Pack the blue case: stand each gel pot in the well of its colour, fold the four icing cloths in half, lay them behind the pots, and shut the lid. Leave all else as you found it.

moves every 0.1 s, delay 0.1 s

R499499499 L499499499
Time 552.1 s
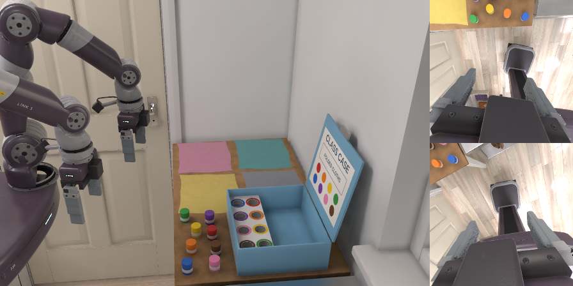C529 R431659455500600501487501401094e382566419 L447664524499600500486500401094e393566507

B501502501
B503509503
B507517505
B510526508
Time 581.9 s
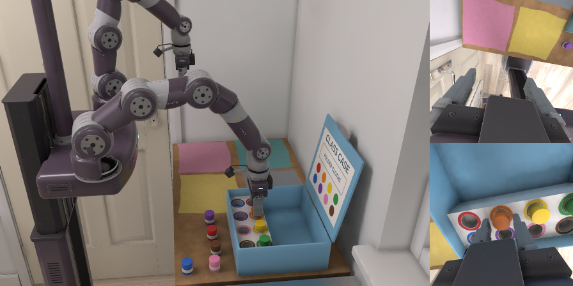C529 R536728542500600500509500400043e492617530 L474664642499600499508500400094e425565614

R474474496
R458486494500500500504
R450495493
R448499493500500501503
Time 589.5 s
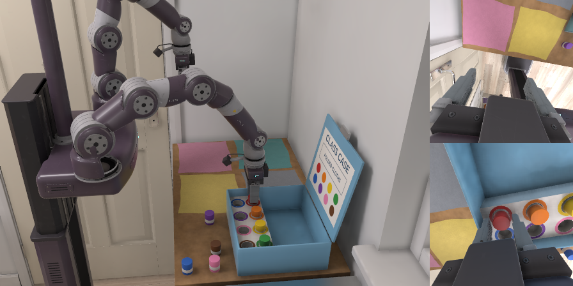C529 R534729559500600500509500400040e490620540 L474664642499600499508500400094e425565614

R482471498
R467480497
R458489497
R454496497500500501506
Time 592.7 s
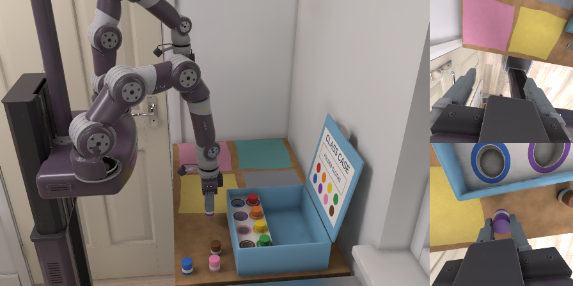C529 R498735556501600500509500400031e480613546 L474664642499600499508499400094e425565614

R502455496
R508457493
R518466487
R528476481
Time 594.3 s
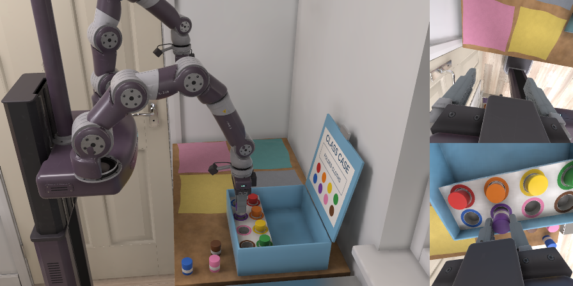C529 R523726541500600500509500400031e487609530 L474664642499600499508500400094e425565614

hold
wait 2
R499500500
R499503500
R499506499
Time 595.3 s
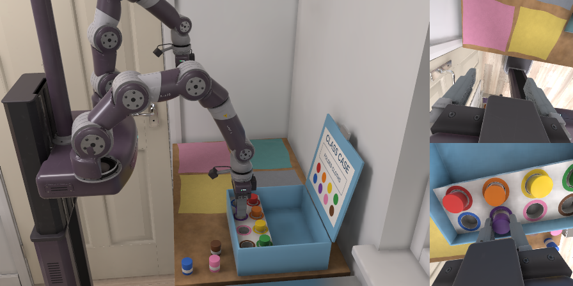C529 R523730540500600500509500400031e488613530 L474664642499600499508500400094e425565614

hold
R499500499
hold
hold
R500499500500500500510
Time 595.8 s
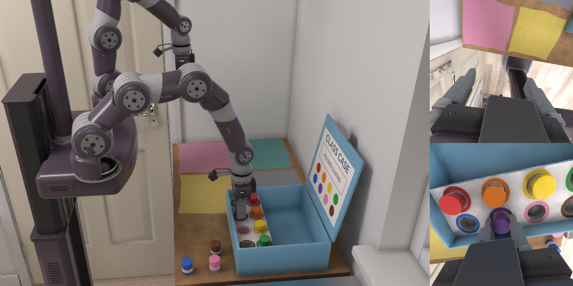C529 R523732540500600500509500400031e489614531 L474664642499600499508500400094e425565614

R499499500500500500508
hold
R499499499
hold
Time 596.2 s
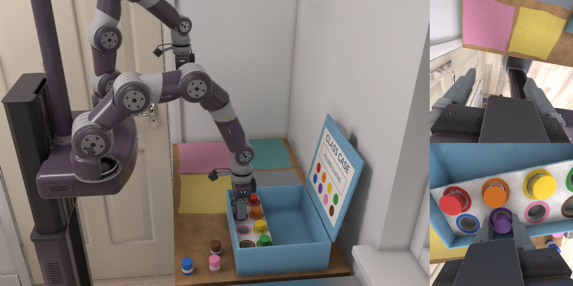C529 R523732540500600500509500400039e489614531 L474664642499600499508500400094e425565614

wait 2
R499492500
R499483500
R498473498
R495467495500500500504
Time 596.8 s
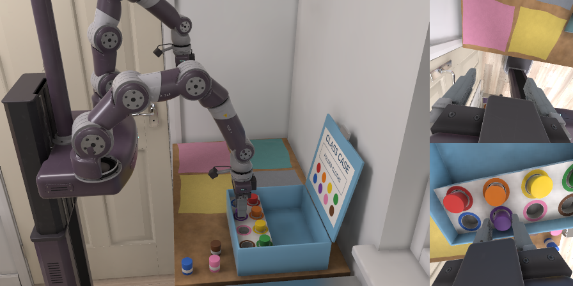C529 R523728541500600500509500400039e488611530 L474664642499600499508500400094e425565614

R485472485
R475482474500500501504
R469491467
R466498464500500501504e493485480 Le499500500
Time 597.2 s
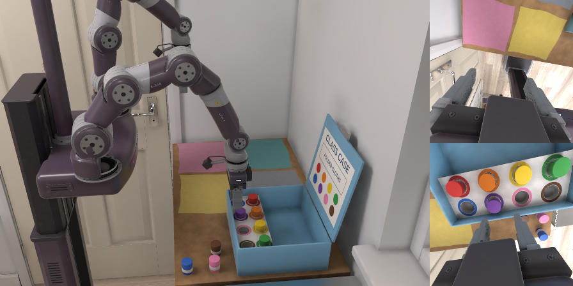C529 R518717535501600501509501400047e482600526 L474664642499600499508499400094e425565614

R467507466
R471517470
R481531480
R491541491
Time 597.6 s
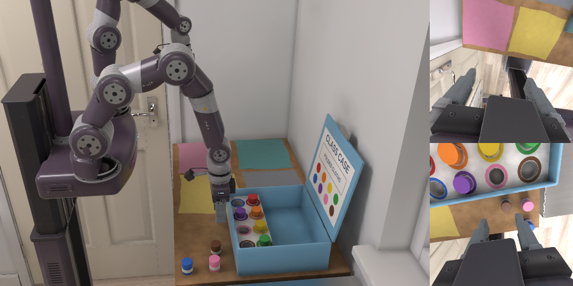C529 R505720520500600501509501400051e480597517 L474664642499600499508500400094e425565614

R496544498
R498541500
R499534500
R498527500
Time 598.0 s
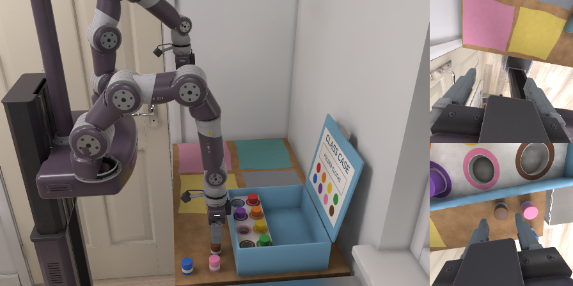C529 R503738518499600500509500400051e488612516 L474664642499600500508500400094e425565614

R498519500
R499512500
R499506500
hold
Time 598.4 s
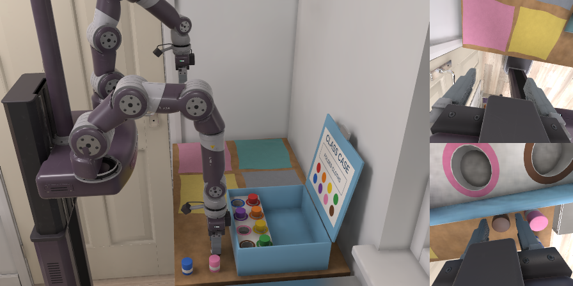C529 R503747518499600500509500400051e491621517 L474664642500600500508500400094e424565614

hold
R499499500500500499471
hold
hold
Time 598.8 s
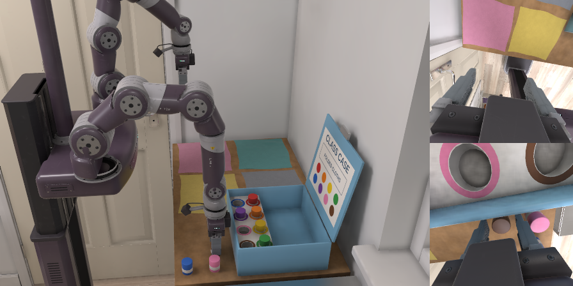C529 R503748518500600500509500400047e491621517 L474664642499600500508500400094e425565614

hold
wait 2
R499491499
R499483499
R499472500
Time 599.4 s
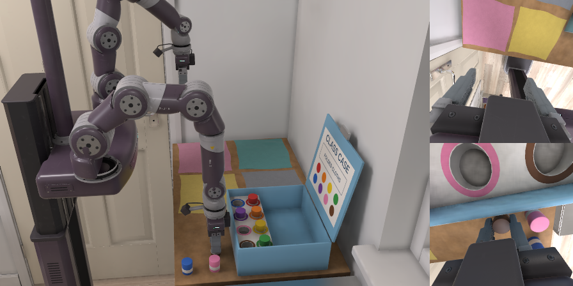C529 R503746518500600500509500400031e491620517 L474664642499600500508500400094e425565614

R499463500
R499456499
R501452499
R506452495
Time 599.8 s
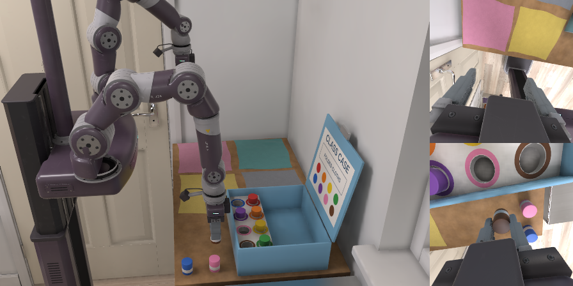C529 R503732518501600500509500400031e485606516 L474664642499600500508500400094e425565614

R514457491
R526470484
R537483478
R541495476
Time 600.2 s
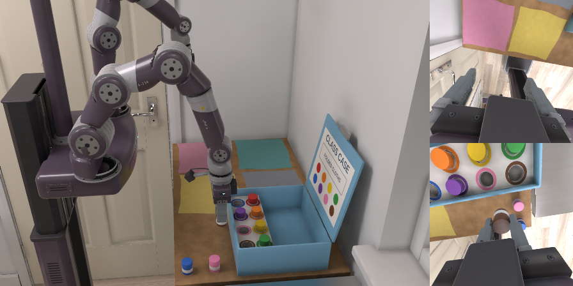C529 R509714515500600501509501400031e478594513 L473664642499600499508500400094e425565614

R538503478499500500500
R525514485
R513523492
R504524497
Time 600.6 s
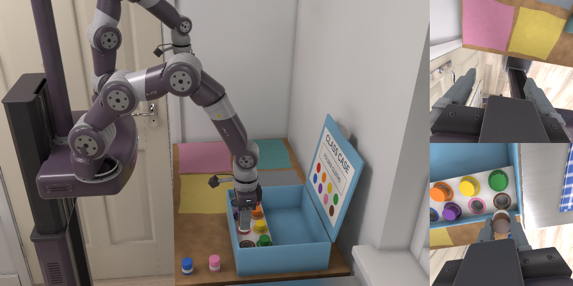C529 R525716506499600501510501400031e485601508 L474664642499600500508500400094e425565614

R500521499
R499515500
R499510500
hold
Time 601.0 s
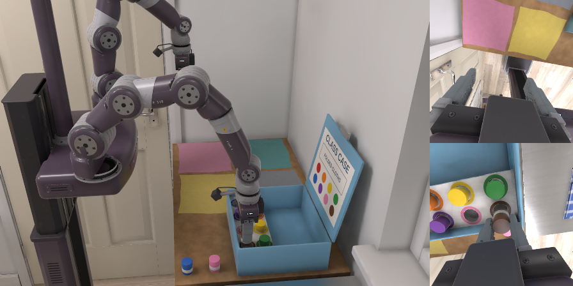C529 R526725505500600500509500400031e489608508 L474664642500600500508500400094e424565614

hold
hold
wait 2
R500500501
R501501501
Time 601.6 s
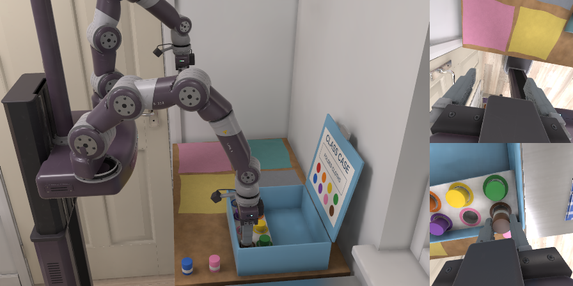C529 R526726505500600500509500400031e489609508 L474664642499600500508500400094e425565614

R500503500
R499505500
R499508500
R499509500
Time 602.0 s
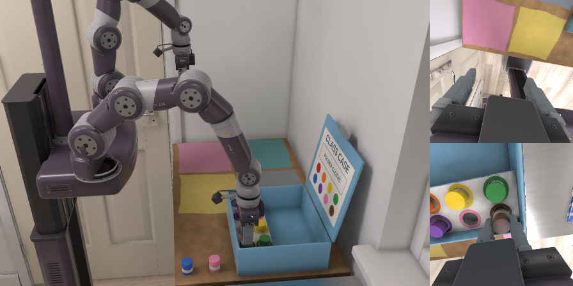C529 R526728506500600500509500400031e490611508 L474664642499600500508500400094e425565614

R499507500
R499504500
R499502500
hold
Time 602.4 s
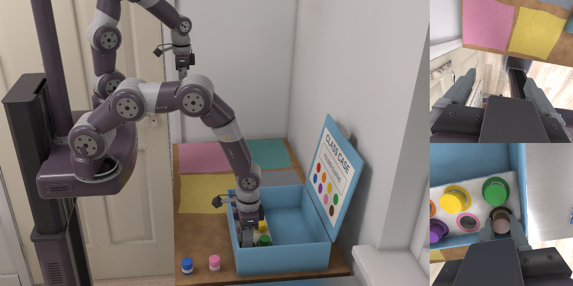C529 R526731506500600500509500400031e491613508 L474664642499600500508500400094e425565614

hold
hold
R499499500500500500510
R499499500500500500508
hold
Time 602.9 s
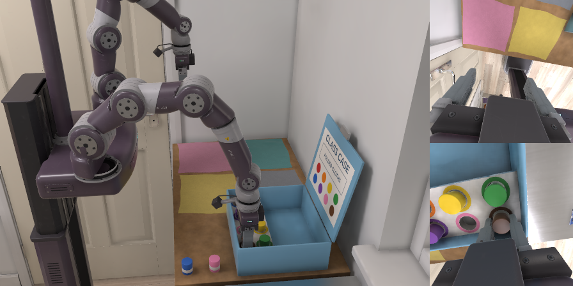C529 R526732506500600500509500400039e491614508 L474664642499600500508500400094e425565614

hold
hold
hold
R499491500
R498482500
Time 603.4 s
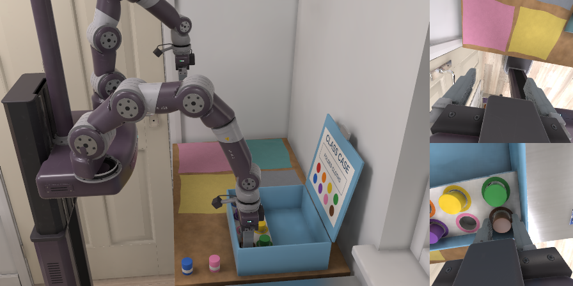C529 R526731506500600500509500400039e491614508 L474664642499600500508500400094e425565614

R496472499
R492465499500500500506
R476472497
R460484494500500500506
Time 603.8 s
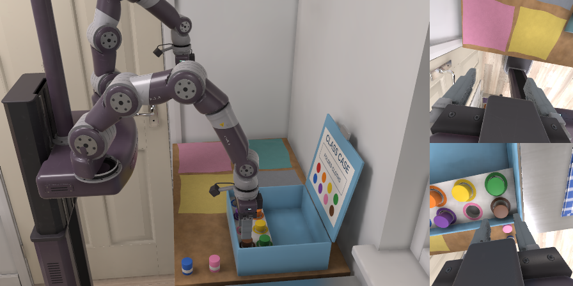C529 R524719505501600500510500400045e487604508 L474664642499600500508500400094e425565614

R452498492
R453509493
R467527495
R483541497
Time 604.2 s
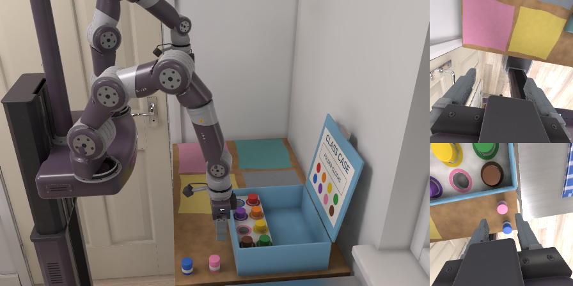C529 R505720502501600500509500400051e479597505 L473664642499600500509500400094e425565614

R493546499
R498543500
R499536500
R499528500
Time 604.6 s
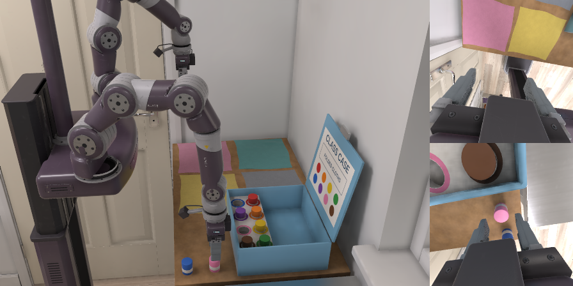C529 R503739502499600500509500400051e487612503 L474664642499600500508500400094e425565614

R499519500
R499512500
R499506500
R499502500501500500500
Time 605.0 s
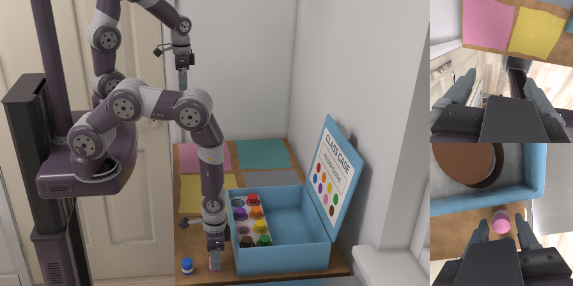C529 R502747502500600500509500400051e490621503 L474664642500600500508500400094e424565614

hold
R499499500
hold
R499499500500500500471
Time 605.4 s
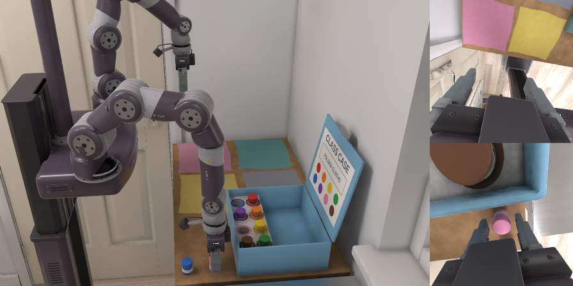C529 R503748502500600500509500400051e490621503 L474664642499600500508500400094e425565614

hold
hold
hold
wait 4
R500499501
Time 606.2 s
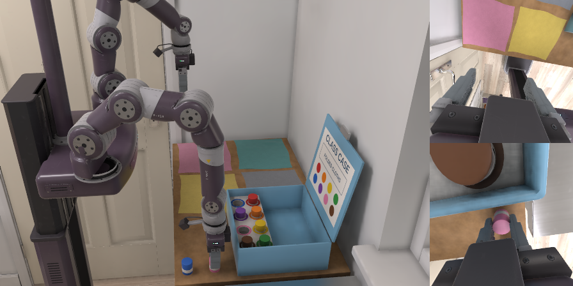C529 R503748502500600500509500400031e490621503 L474664642499600500508500400094e425565614

hold
hold
hold
R499493500
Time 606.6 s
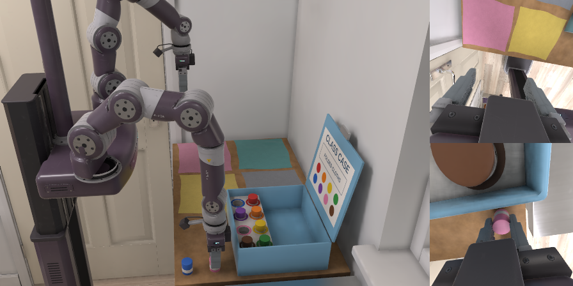C529 R503748502500600500509500400031e491621503 L474664642499600500508500400094e425565614

R499484500
R498474500
R498466500
R499459500
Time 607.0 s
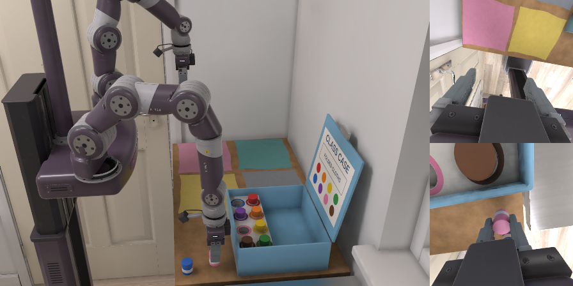C529 R503740502500600500509500400031e488615503 L474664642499600500508500400094e425565614

R500455500500500500500
R502455503
R507457507
R517466515
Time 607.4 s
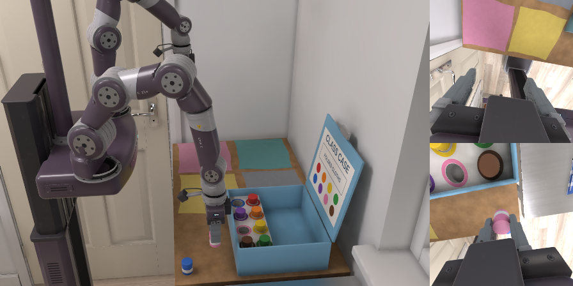C529 R503721503501600500509500400031e480599505 L474664642499600500509500400094e425565614

R526477524
R532489529
R533497531500500500500
R532502530
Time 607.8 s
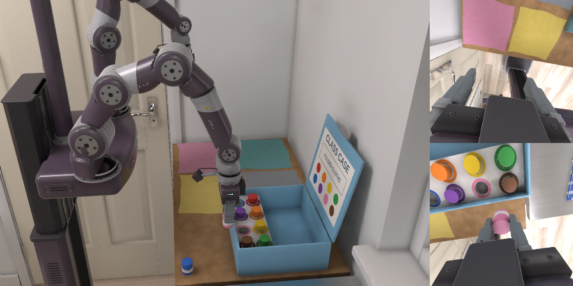C529 R515713513500600500509500400031e479594512 L474664642499600500508500400094e425565614

R528506526
R518515517
R508524508
R503524503
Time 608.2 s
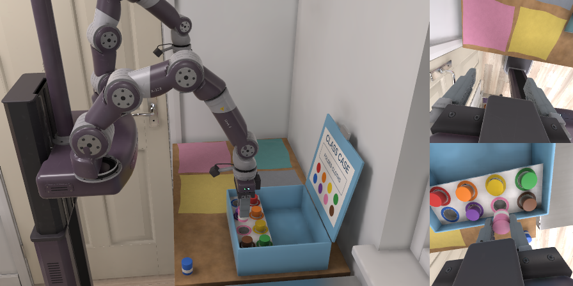C529 R525718523499600500509500400031e485601518 L474664642499600500508500400094e424565614

R501520501
R499514500
R498509499
R499504499
